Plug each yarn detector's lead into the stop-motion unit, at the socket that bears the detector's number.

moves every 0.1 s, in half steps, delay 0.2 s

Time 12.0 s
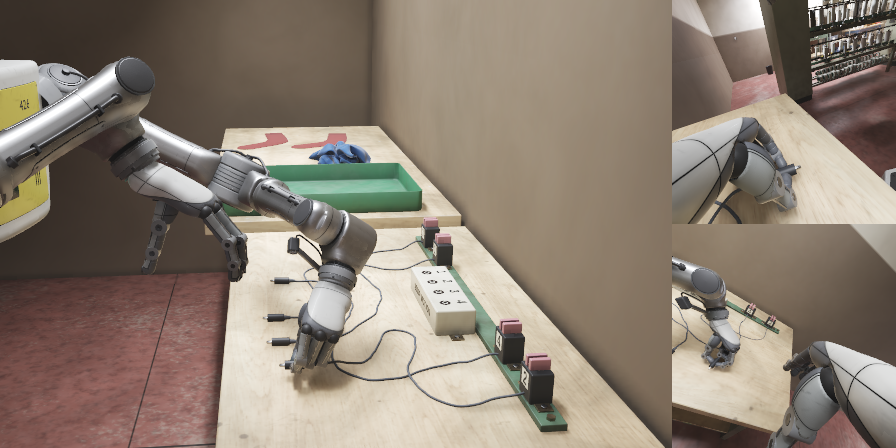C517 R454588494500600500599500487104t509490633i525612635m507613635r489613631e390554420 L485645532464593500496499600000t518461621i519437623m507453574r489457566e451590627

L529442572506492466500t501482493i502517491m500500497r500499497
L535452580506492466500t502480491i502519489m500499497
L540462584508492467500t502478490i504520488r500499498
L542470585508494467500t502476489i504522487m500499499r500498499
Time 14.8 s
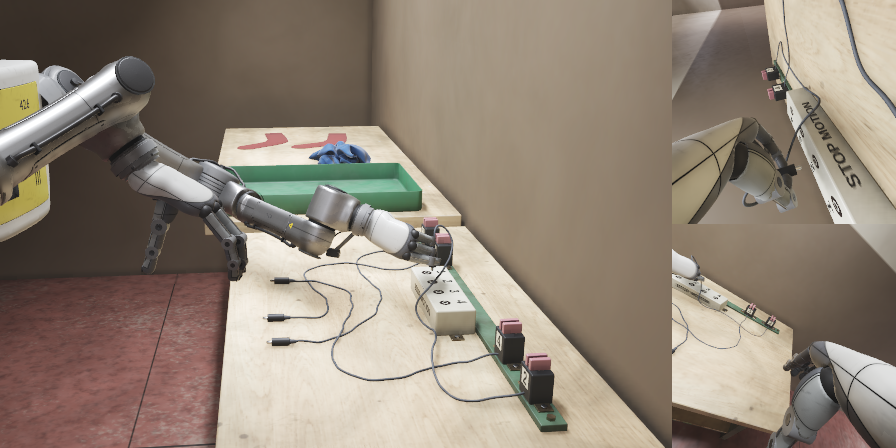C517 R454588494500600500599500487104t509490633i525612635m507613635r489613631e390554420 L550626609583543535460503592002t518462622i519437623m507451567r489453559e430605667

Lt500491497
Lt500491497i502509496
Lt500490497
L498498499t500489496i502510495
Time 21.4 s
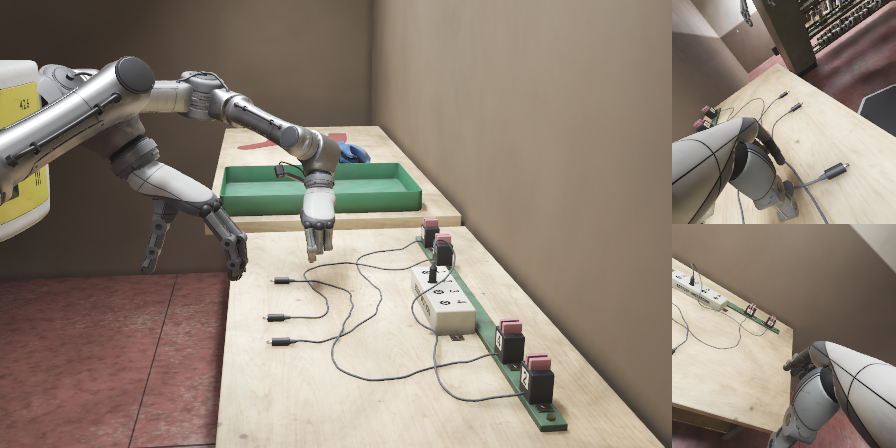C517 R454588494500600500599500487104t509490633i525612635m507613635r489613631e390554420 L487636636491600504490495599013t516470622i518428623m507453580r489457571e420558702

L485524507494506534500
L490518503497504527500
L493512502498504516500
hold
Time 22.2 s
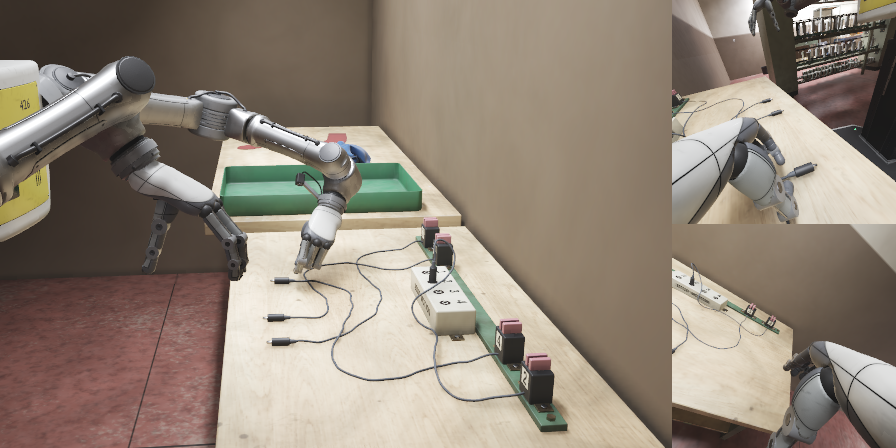C517 R454588494500600500599500487104t509490633i525612635m507613635r489613631e390554420 L480643640458591500499500600013t516470622i518428623m507453580r489457571e428568694

hold
L483504494
L467508490
L465514492
L473518492497500501500e495506502
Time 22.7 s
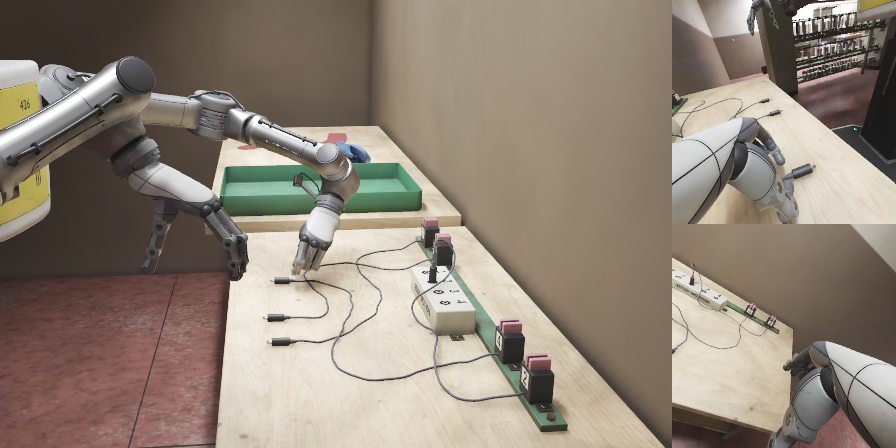C517 R454588494500600500599500487104t509490633i525612635m507613635r489613631e390554420 L478644639458591500499499600013t516470622i518428623m507453580r489457571e427568694

L481518493e501504498
L489518496t500498500i500501500e501510496
L492516499t501495500i501505500
L496512501i501508500
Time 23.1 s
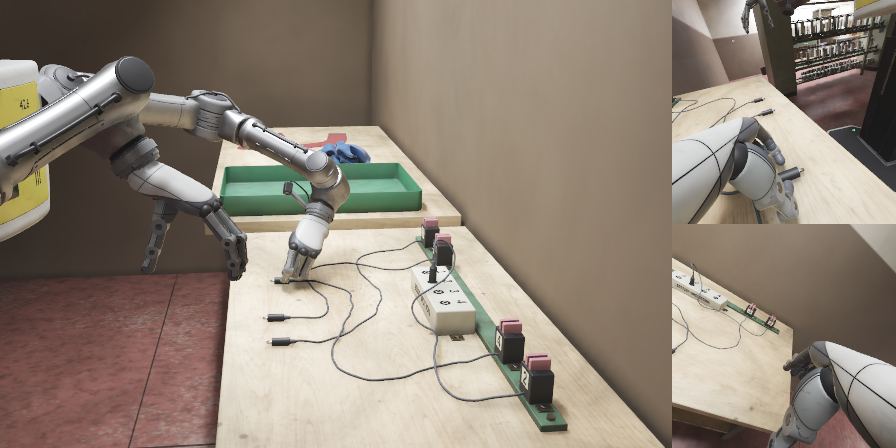C517 R454588494500600500599500487104t509490633i525612635m507613635r489613631e390554420 L473648637457590499499500600013t516470622i518428623m507453580r489457571e425568696

L498506499t501495500i501505500
Lt500496500i500504500
Lt500496500i500504500
Lt500497499i500504498
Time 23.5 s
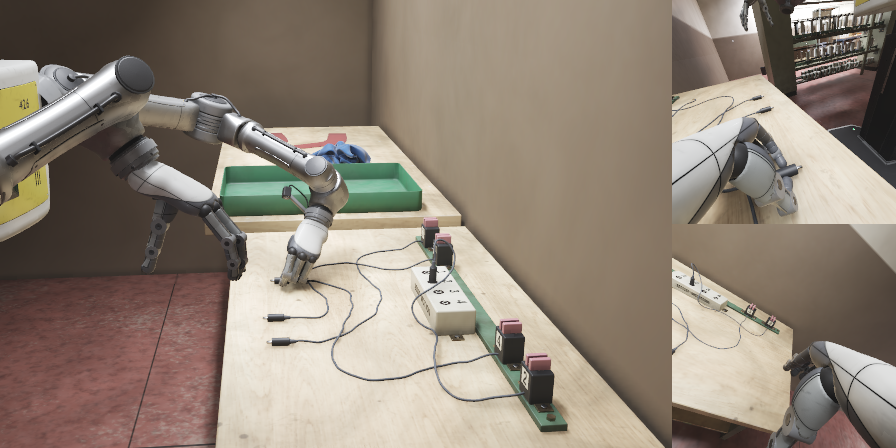C517 R454588494500600500599500487104t509490633i525612635m507613635r489613631e390554420 L472650637458591499499500600004t517465622i519435623m507453580r489457571e425570696

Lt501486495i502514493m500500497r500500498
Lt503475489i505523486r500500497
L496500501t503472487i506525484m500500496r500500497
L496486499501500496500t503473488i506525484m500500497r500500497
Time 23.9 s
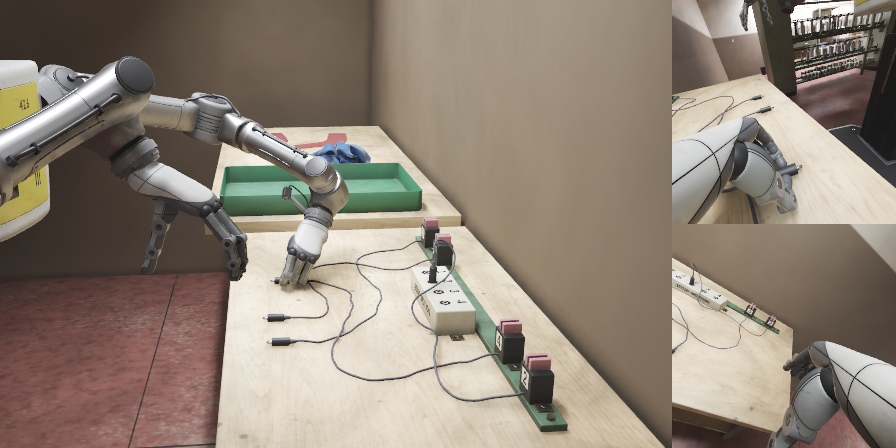C517 R454588494500600500599500487104t509490633i525612635m507613635r489613631e390554420 L472650637458591499499500600001t518462621i519437622m507453578r489457570e425570696

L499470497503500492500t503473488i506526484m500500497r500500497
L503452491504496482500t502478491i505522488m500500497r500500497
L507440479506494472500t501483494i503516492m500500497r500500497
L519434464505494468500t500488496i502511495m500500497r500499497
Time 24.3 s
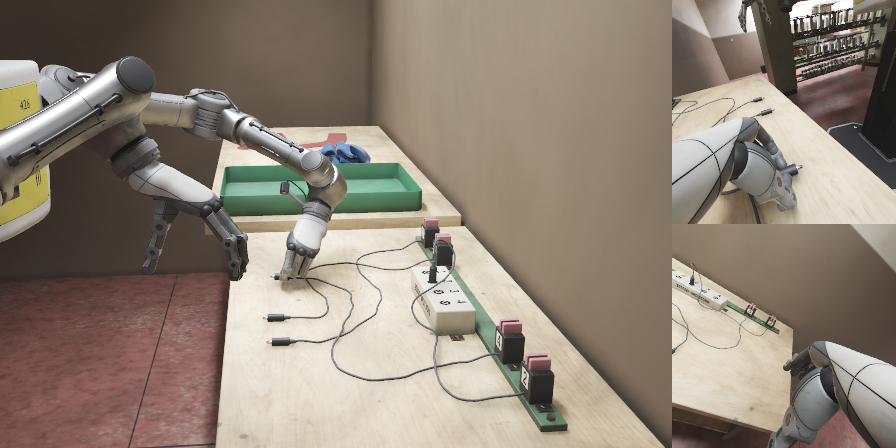C517 R454588494500600500599500487104t509490633i525612635m507613635r489613631e390554420 L473646637462592500498499600000t518461621i519438622m507453574r489457566e424567697

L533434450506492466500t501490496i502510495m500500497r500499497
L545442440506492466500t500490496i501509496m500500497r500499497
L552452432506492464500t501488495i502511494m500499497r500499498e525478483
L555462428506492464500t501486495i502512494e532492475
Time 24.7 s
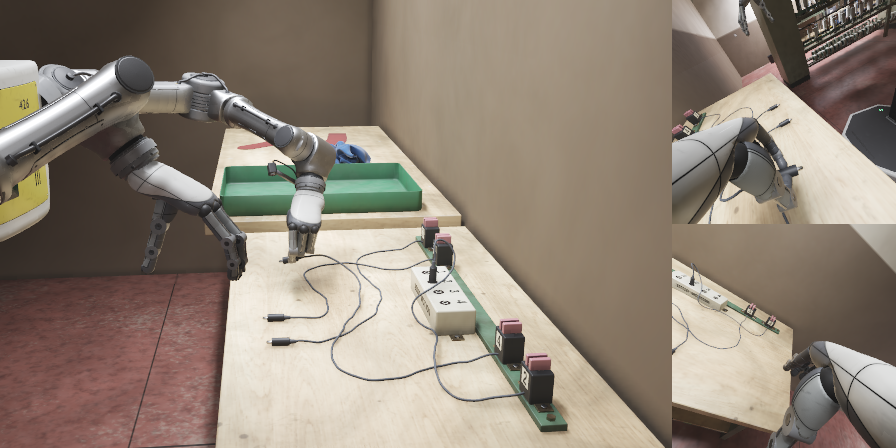C517 R454588494500600500599500487104t509490633i525612635m507613635r489613631e390554420 L479633628485599504492495600000t518462622i519438623m507453570r489456562e420558702

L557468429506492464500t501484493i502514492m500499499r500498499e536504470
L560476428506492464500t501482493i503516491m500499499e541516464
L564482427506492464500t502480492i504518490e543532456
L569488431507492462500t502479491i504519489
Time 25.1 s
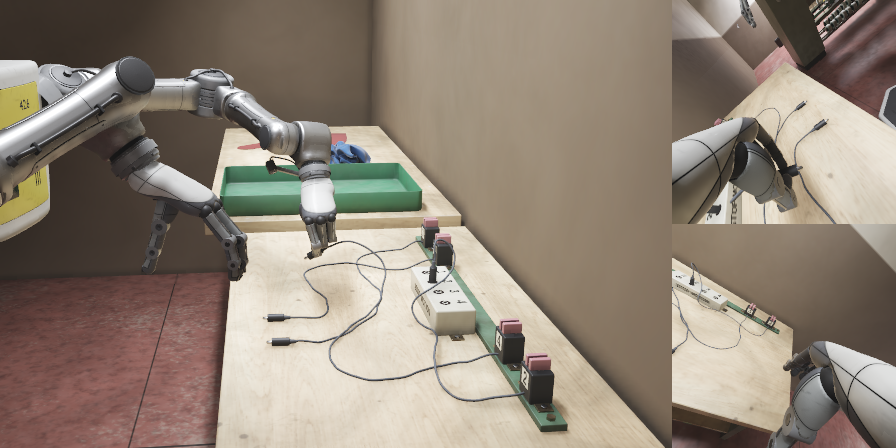C517 R454588494500600500599500487104t509490633i525612635m507613635r489613631e390554420 L493625613511599509485493599001t518462622i519438623m507452568r489454560e426556697

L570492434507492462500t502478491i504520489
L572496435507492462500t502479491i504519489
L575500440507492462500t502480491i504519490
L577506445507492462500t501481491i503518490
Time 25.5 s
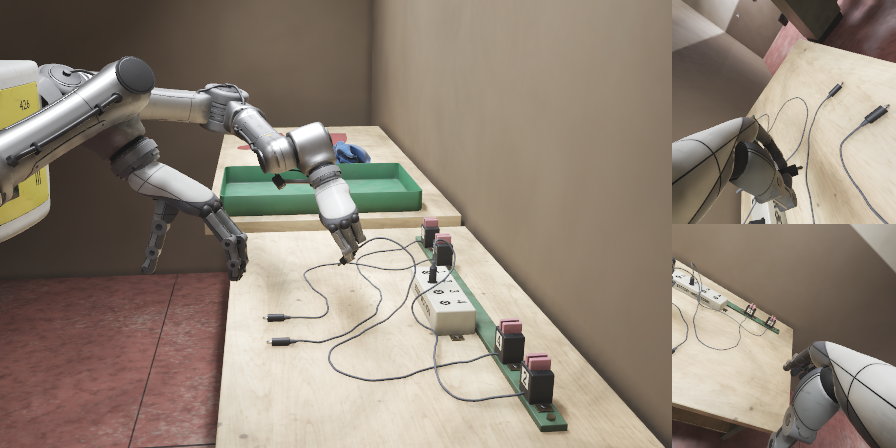C517 R454588494500600500599500487104t509490633i525612635m507613635r489613631e390554420 L510622598536592515477493597000t518461622i519438623m507451567r489453560e436563687

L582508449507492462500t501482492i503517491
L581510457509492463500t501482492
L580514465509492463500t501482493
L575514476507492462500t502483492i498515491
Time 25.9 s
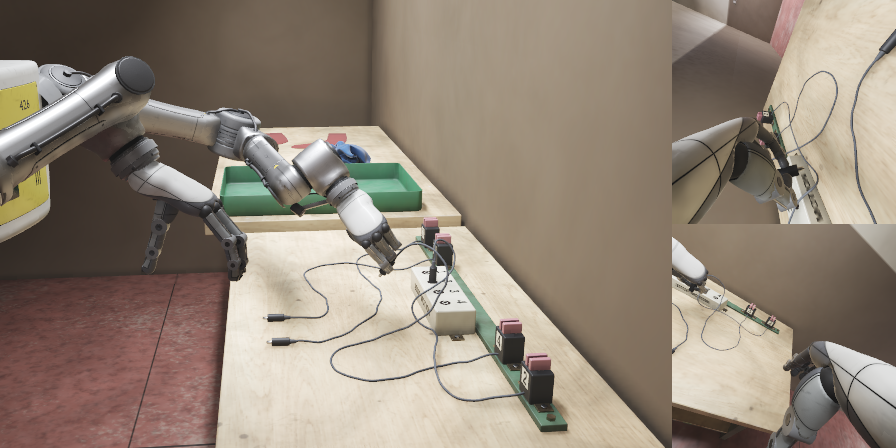C517 R454588494500600500599500487104t509490633i525612635m507613635r489613631e390554420 L526622587555581522470495595000t518461622i522438623m507451567r489453560e443575673

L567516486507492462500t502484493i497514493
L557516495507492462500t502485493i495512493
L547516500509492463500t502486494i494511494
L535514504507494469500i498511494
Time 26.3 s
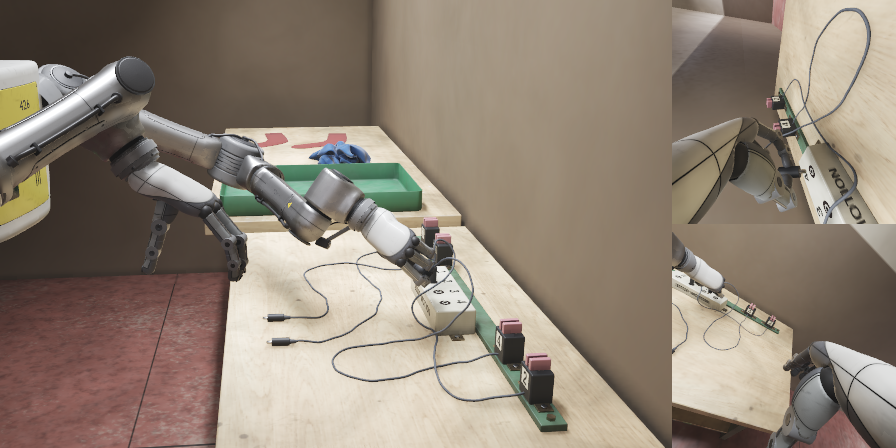C517 R454588494500600500599500487104t509490633i525612635m507613635r489613631e390554420 L545624580574560530463499593000t518462622i526439623m507451567r489453560e445587659

L523512506506496479500
L510508508504498489500
Lt503487495i502510496
Lt502492497i501506498
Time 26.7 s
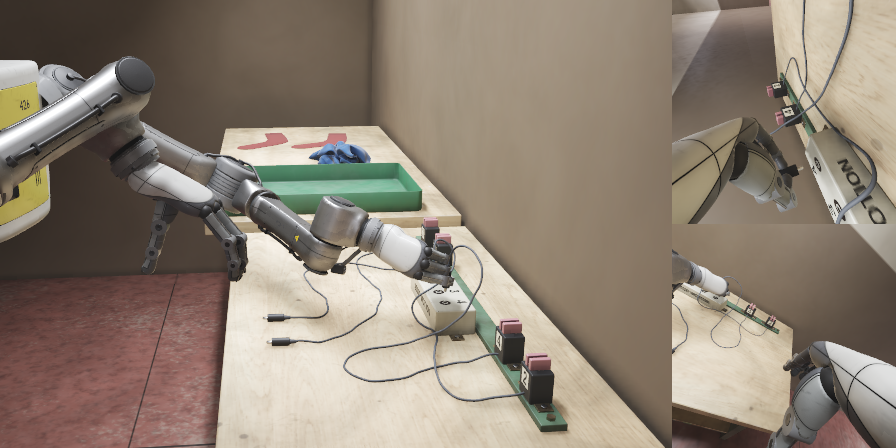C517 R454588494500600500599500487104t509490633i525612635m507613635r489613631e390554420 L553626581583543535460502591001t518462622i519438623m507451567r489453560e443598650

Lt502494497i501505498
Li500505498
Lt502494498
Lt502493498
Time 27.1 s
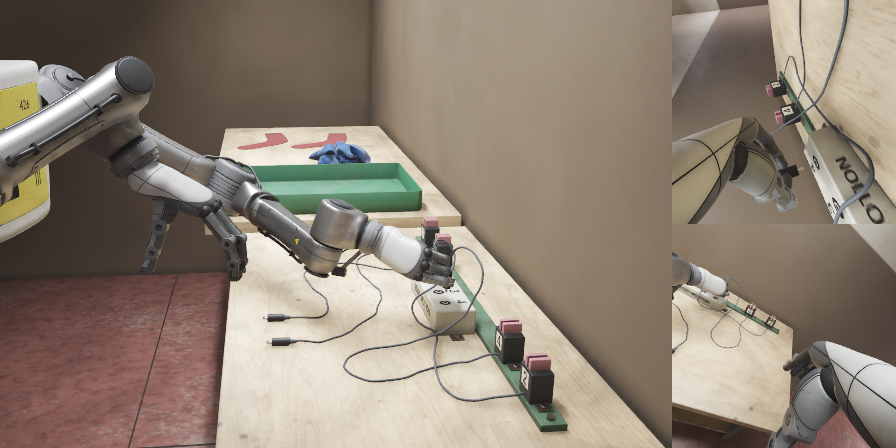C517 R454588494500600500599500487104t509490633i525612635m507613635r489613631e390554420 L553626581583542536460502591001t518462622i519438624m507451567r489453560e442599650

Lt502492497i501507497
hold
hold
L497506501498500499500
L496514501
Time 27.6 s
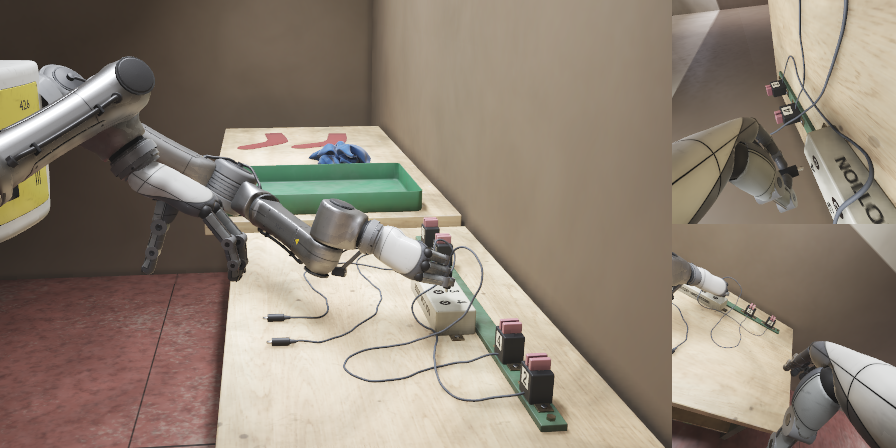C517 R454588494500600500599500487104t509490633i525612635m507613635r489613631e390554420 L553626581583542536460502591001t518462622i519438624m507451567r489453560e442599650

L496518501
L497518501
L499514502
L499512502t502490497i502508497m500500501
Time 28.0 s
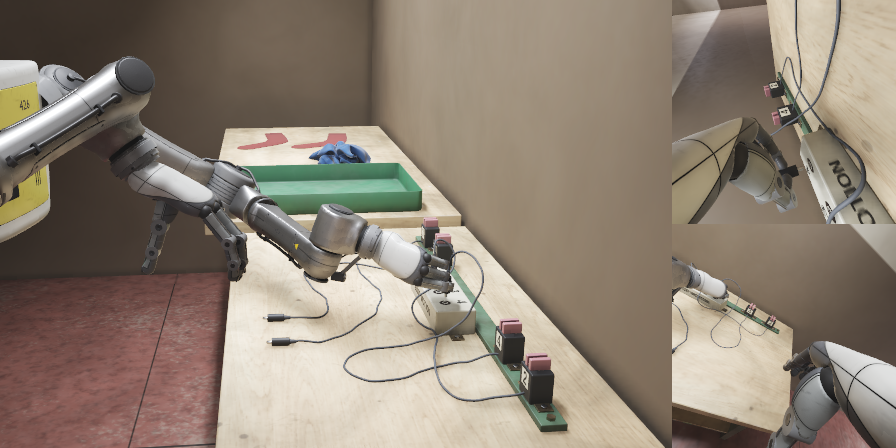C517 R454588494500600500599500487104t509490633i525612635m507613635r489613631e390554420 L553629581583543535460503591001t518462622i519438624m507451567r489453560e441601649

L497508501t502486495i502512494
L497506501i502513494
L499508502t503483493i503516492
L499510502t503480491i504518490
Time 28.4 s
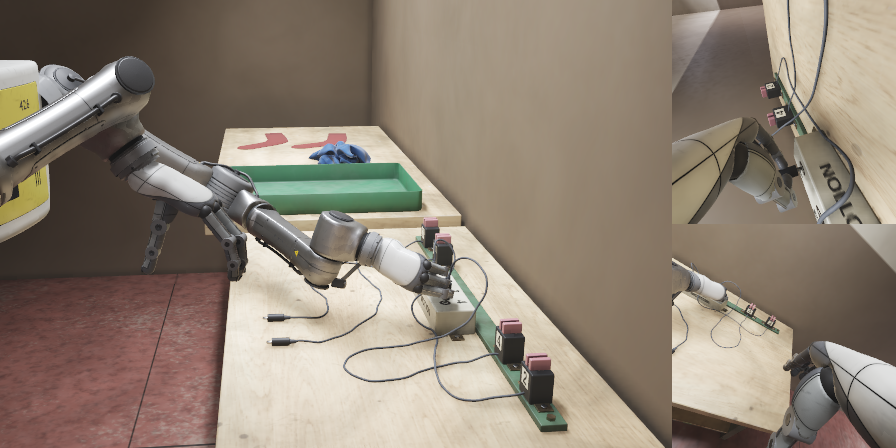C517 R454588494500600500599500487104t509490633i525612635m507613635r489613631e390554420 L553632581583542535460503591001t518462622i519438624m507451568r489453560e440603648

L499512504t503477489i504520488
L499514504t504474487i504523485m500500499
L497516501t504471485i505525484
L497520501t504470484i506526483
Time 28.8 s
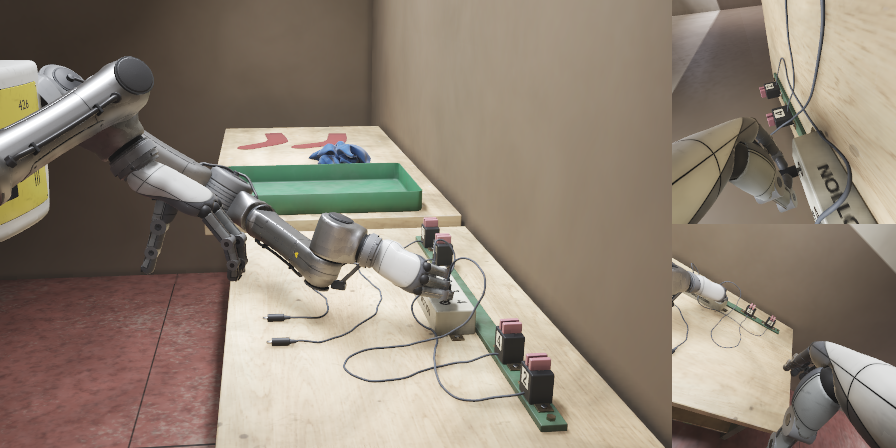C517 R454588494500600500599500487104t509490633i525612635m507613635r489613631e390554420 L553632581584542535460503591001t518462622i519438623m507451568r489453560e440603647

L499522502t505470484
L499524504t504470485i506526482
Lt504470485
Lt504470485
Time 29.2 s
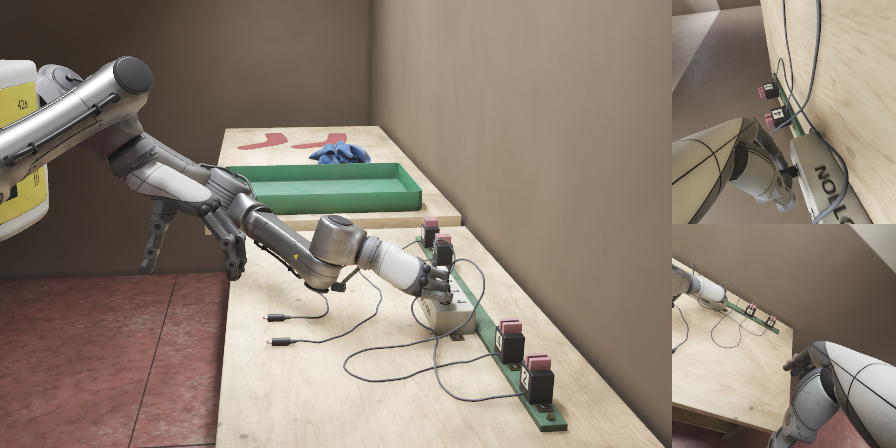C517 R453588494500600500599500487104t509490633i525612635m507613635r489613631e390554420 L553634581584542535460503591001t518462622i519439623m507451567r489453560e439604646

Lt504470485
Lt504470485
Lt504470485
L499508502t504470485
L499500502t504470485e504494499
L499496502t504470485e504492501
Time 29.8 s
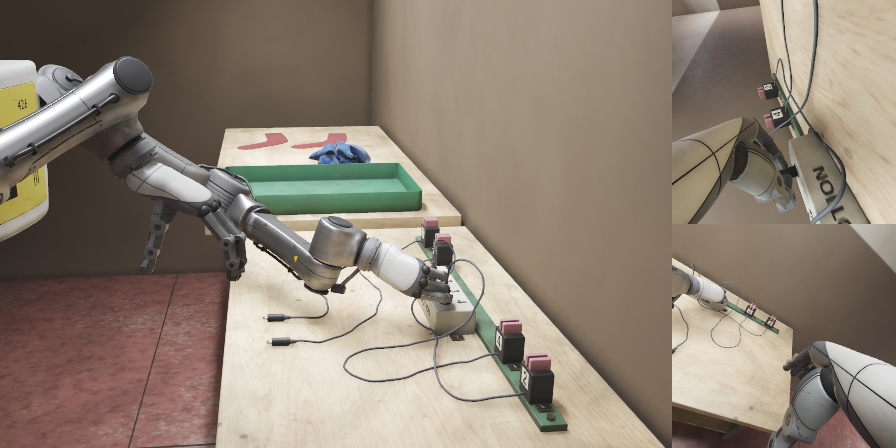C517 R453588494500600500599500487104t509490633i525612635m507613635r489613631e390555420 L553634581584542535460503591001t518462622i519439623m507451567r489453560e439605646

L499494502t504470485e504494499
L499492502t504470485
Lt504470485
Lt504470485
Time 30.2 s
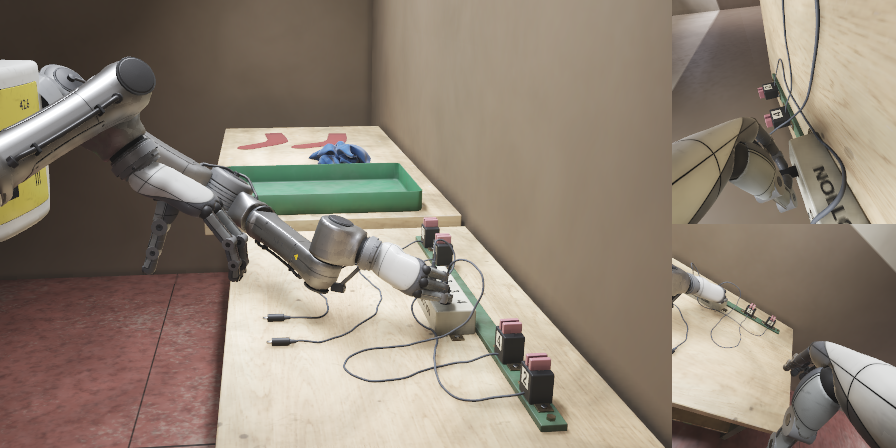C517 R454588494500600500599500487104t509490633i525612635m507613635r489613631e390554420 L553634581583543535460503591000t518462622i519439623m507451567r489453560e440603647

Lt504470485
Lt502477489i504521487
L499496502t501492497i502508496
L497500501t500501500i499500500
Li499499500
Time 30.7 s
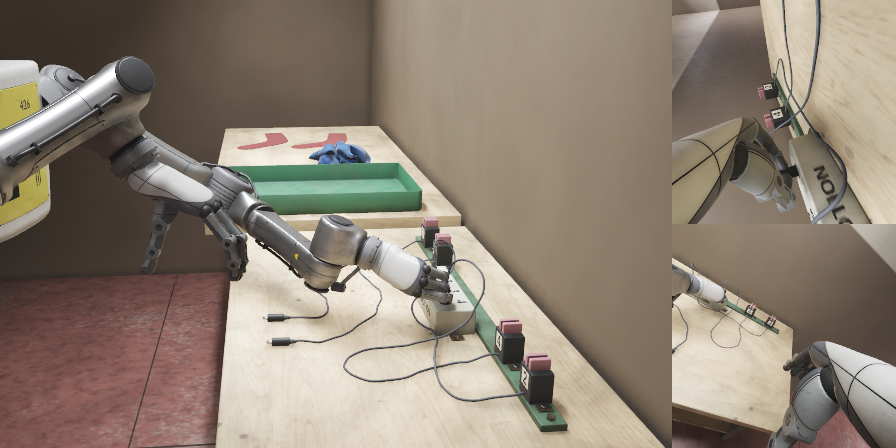C517 R454588494500600500599500487104t509490633i525612635m507613635r489613631e390554420 L553634581583543535460503591000t518462622i519439623m507451567r489453560e440603648

L497500501t500501500
L492498499t500501500i500499500
L484494496t500503500i500497500
L476488496497500508500t499505500i499494500m500501504r500501503
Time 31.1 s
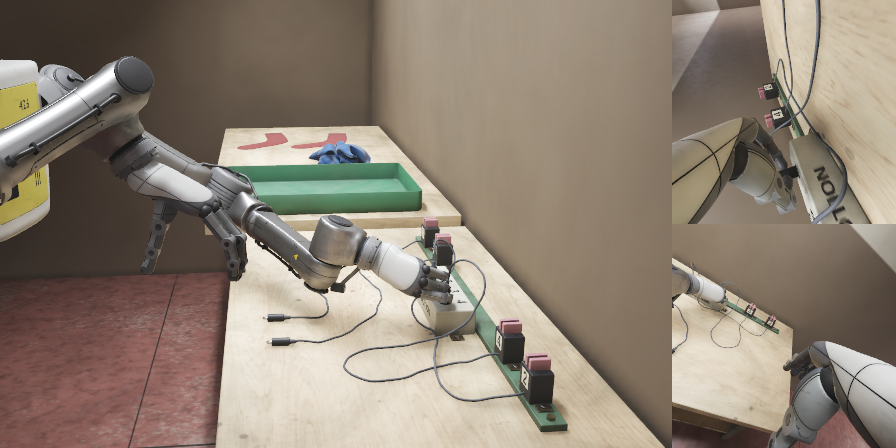C517 R454588494500600500599500487104t509490633i525612635m507613635r489613631e390554420 L552634581583542535460503591003t517464623i519437624m507451567r489453560e440603647

L469482493496502518500t500500499i500498500m500501506r500501506
L460480494492506527500t500502500i500496500m500500507r500501506
L451478495492508535500t499503500i499495500m500500507r500501506
L441480498491508537500i499495500m500500506r500502505
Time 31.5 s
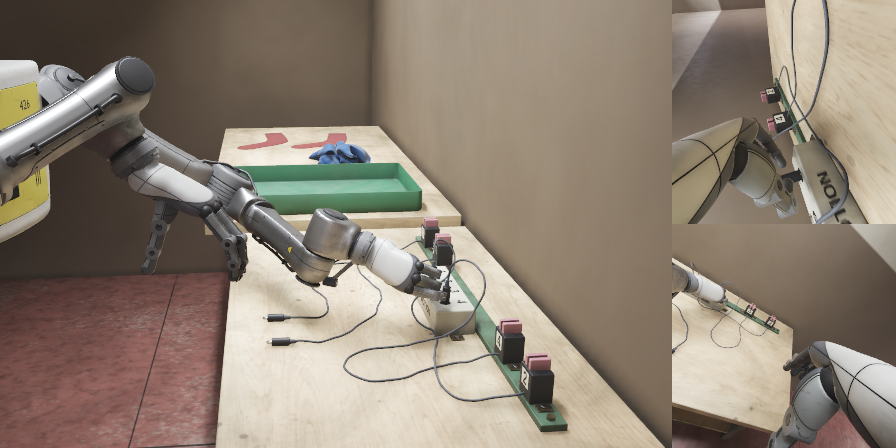C517 R454588494500600500599500487104t509490633i525612635m507613635r489613631e390554420 L548632579581548534460502592008t517467622i518433624m507452571r489454563e440601651

L432480501491506537500m500501505r500502504
L426484505490506539500m500500502
L425486509492508540500m500500501r500500501e506442543
L425490514493508538500m500500501e504440542
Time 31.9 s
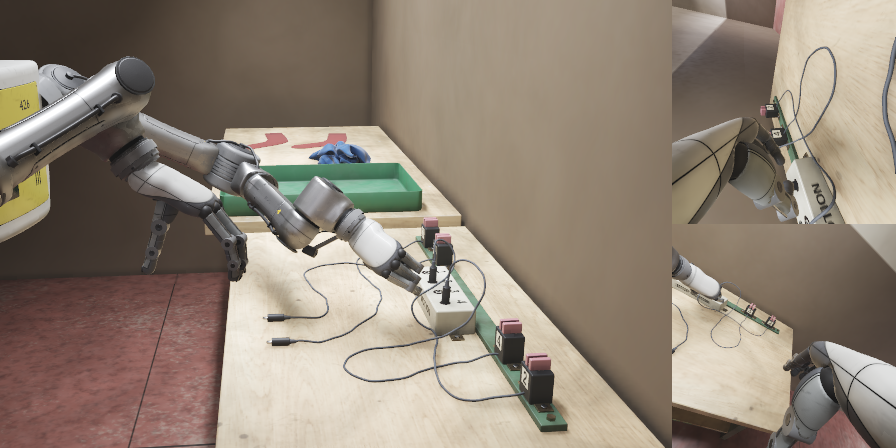C517 R454588494500600500599500487104t509490633i525612635m507613635r489613631e390554420 L535629578567569526465498594013t516470622i518428624m507453579r489456570e443590661

L426492518491506537500e498450540
L429498521490506539500
L429502521490508539500
L429506521490506539500
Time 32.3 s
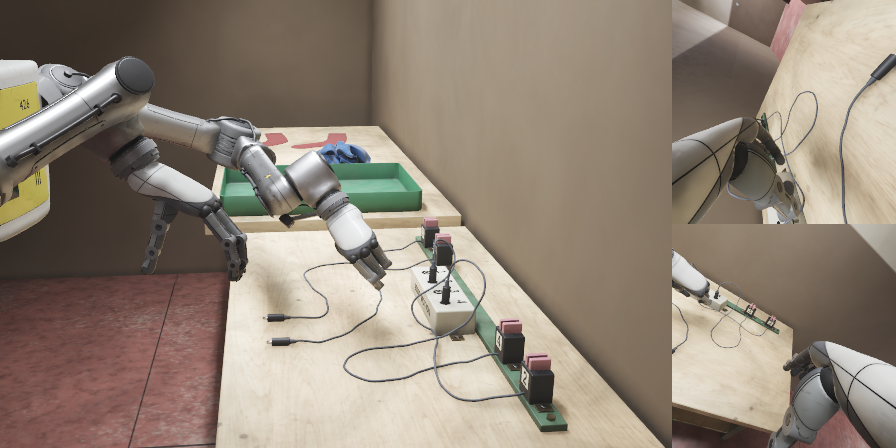C517 R454588494500600500599500487104t509490633i525612635m507613635r489613631e390554420 L518628581547586518471495596013t516470622i518428624m507453580r489456571e443579671

L431510522490506539500
L435514521490508539500
L441518521493508538500
L446522519493506538500
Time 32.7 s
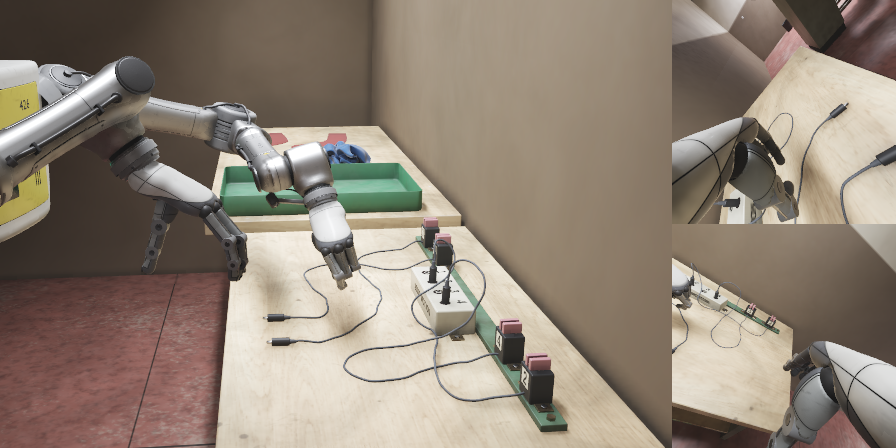C517 R454588494500600500599500487104t509490633i525612635m507613635r489613631e390554420 L503630584525596511477494597013t516470622i518428624m507453580r489456571e440572679

L453526517490506539500
L463528514490506539500
L471528511491506537500
L476526506493506538500
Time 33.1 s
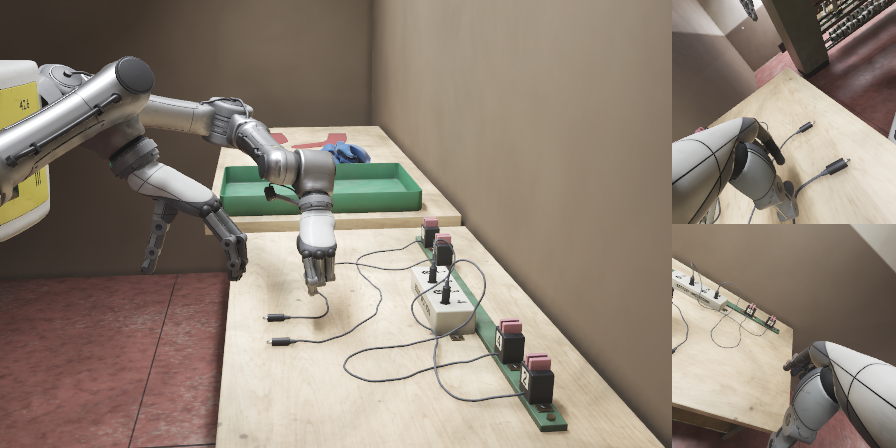C517 R454588494500600500599500487104t509490633i525612635m507613635r489613631e390554420 L488635589494600504485495599013t516470622i518428624m507453580r489456571e438570682

L483524505492506535500
L489518500492506529500
L491514501496504522500
L494508500499502510500
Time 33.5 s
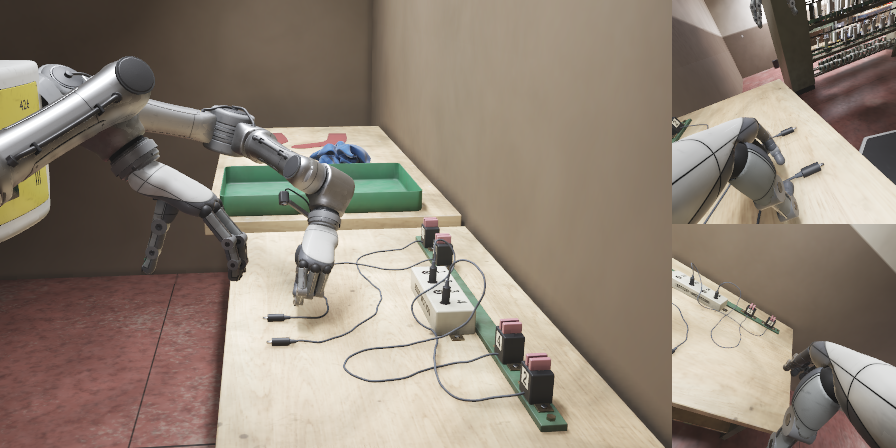C517 R454588494500600500599500487104t509490633i525612635m507613635r489613631e390554420 L482641590467595498491499600013t516470622i518428624m507453580r489456571e439575678

hold
L497498501500500500500
hold
hold
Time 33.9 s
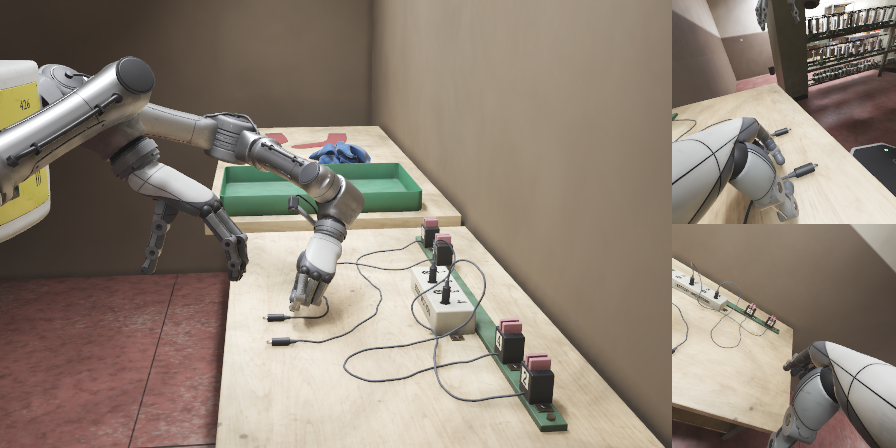C517 R454588494500600500599500487104t509490633i525612635m507613635r489613631e390554420 L480643590458591497493500600013t516470622i518428624m507453580r489456571e440578675

L484502496
L469508491
L467514490
L473516492
L480518495
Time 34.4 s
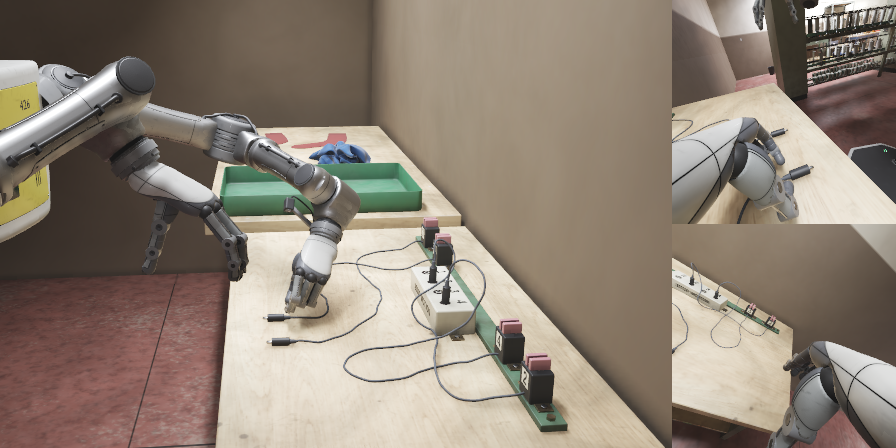C517 R454588494500600500599500487104t509490633i525612635m507613635r489613631e390554420 L477644589458591497493500600013t516470622i518428624m507453580r489456571e439578676

L488518498t500498500i500502500
L492516499502502501500t501495500i501505500
L494514500t501494500i501508500
L497506501500500500500t501494500i501505500
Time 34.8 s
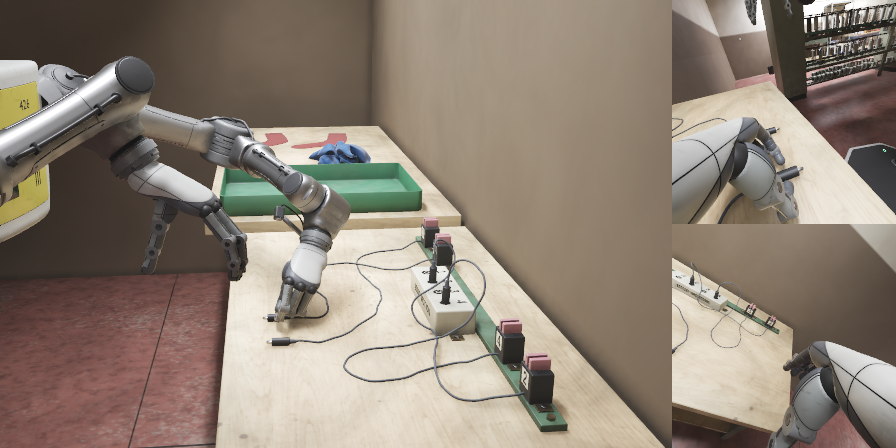C517 R454588494500600500599500487104t509490633i525612635m507613635r489613631e390554420 L473648588458591497493500600013t516470622i518428624m507453580r489456571e438581677

L497504501t501495500i500505500
Lt501495500i500504500
Lt501491497i502510496m500500499r500500499
Lt502480491i504519489m500500496r500500497
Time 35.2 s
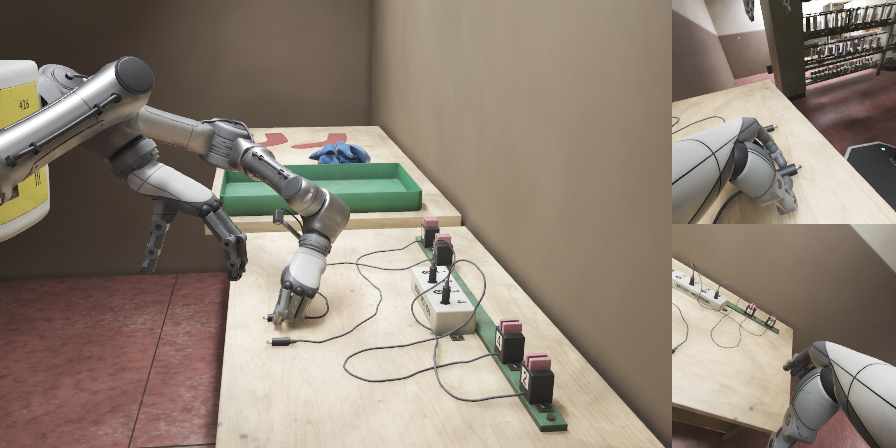C517 R454588494500600500599500487104t509490633i525612635m507613635r489613631e390554420 L473650588458591498494500600003t517464622i519435624m507453580r489456571e438582676

Lt503473486i506525483
L499500504t503475488i505523485m500500496r500500497
L499488504499500497500t503473488i506525485m500500497r500500497e503488503
L499476504501498492500t502475489i505523486m500500497r500500497
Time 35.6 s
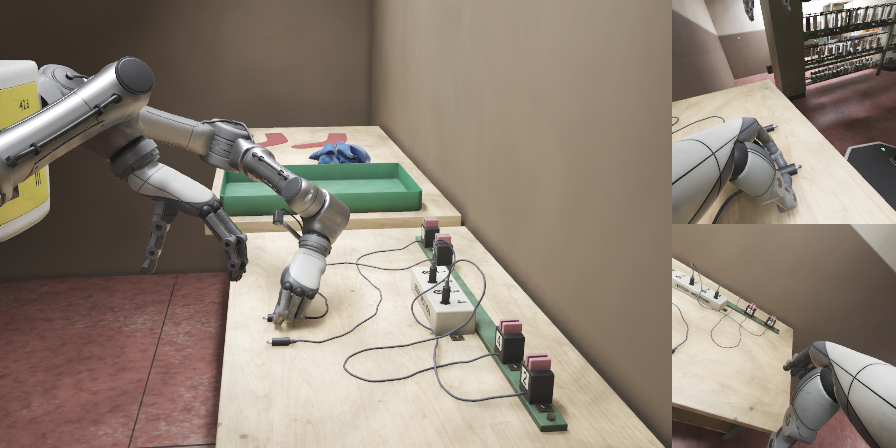C517 R454588494500600500599500487104t509490633i525612635m507613635r489613631e390554420 L473650588458591498494500600000t518462621i519437622m507453577r489456569e438582676

L501458503502498482500t502480492i504519490m500500497r500500497
L504446506503498473500t501486495i503514493m500500497r500499497
L512438513503498467500t500489496i502511495m500500497r500499497
L523434519504498465500t501489496m500500497r500499497
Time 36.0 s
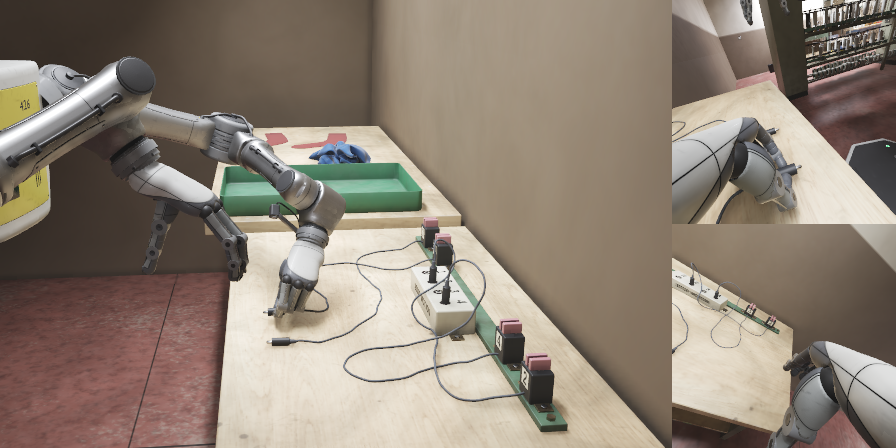C517 R454588494500600500599500487104t509490633i525612635m507613635r489613631e390554420 L473645588464593498493499600000t518461621i519437622m507453573r489456565e438577679

L539436527504498465500t500488496m500500497
L552444533502498465500t501485495i502513494m500499498r500499498
L559454536502498465500t501488496i502511495m500499498
L563464537504498465500t501489496m500499499r500498499
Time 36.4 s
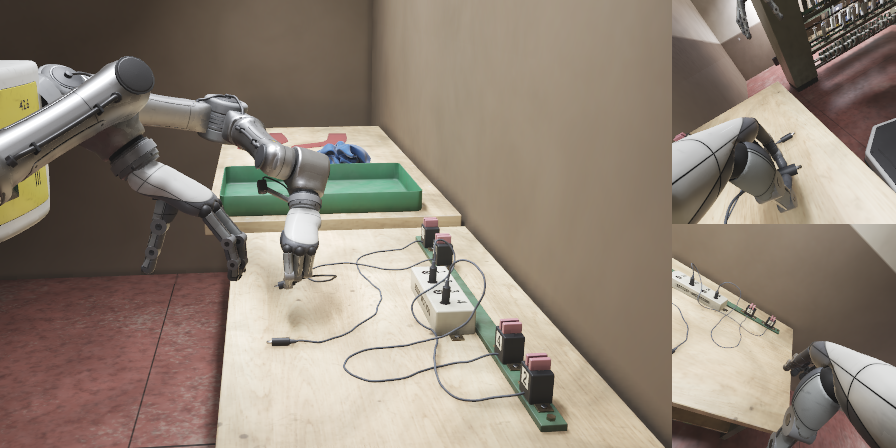C517 R454588494500600500599500487104t509490633i525612635m507613635r489613631e390554420 L480632592489599501491498600001t518462622i519437623m507453569r489455561e435568687

L568474541504498465500t501487495i503513494
L571480540504498465500t501488496i502511495
L571488538505498463500t501486495i502513494e494500506
L573494539505498463500t501484493i502515492e494504504
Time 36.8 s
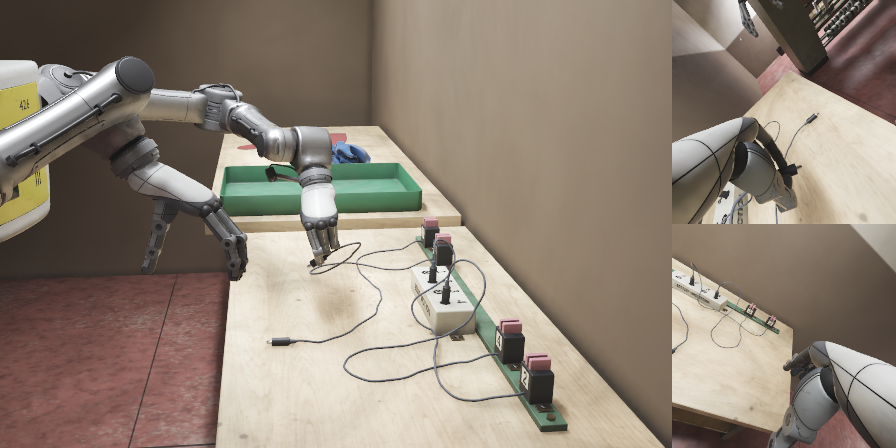C517 R454588494500600500599500487104t509490633i525612635m507613635r489613631e390554420 L496624601516599503489499599001t518462622i519437623m507452568r489453560e432563691

L574498537505498463500t501482492i503516491
L575502535505498463500t501481492i503518490
L575504533503498463500t502479491i503520489
L576508531503496463500t502478490i503521487
